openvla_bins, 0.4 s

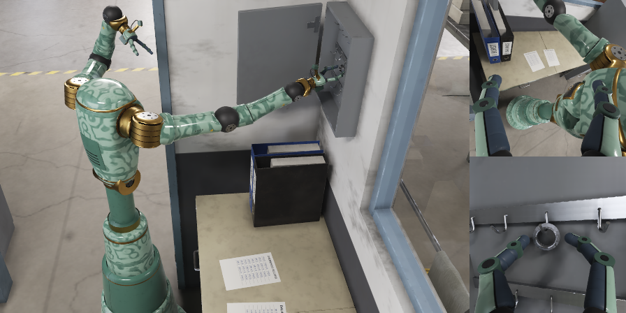R 355 -295 1697, 90 -44 5, 33 58 -75, 33, tips 0 -23 96, 0 21 96. L -314 -359 1720, 64 77 -4, -33 23 -91, 83, tips 0 50 96, 0 -49 97. Camera 1519, 1 -79 -61

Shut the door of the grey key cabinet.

119 128 128 128 128 128 108 128 128 128 128 128 128 128 128 128 128 128 128 255 128 128 128 128 128 128
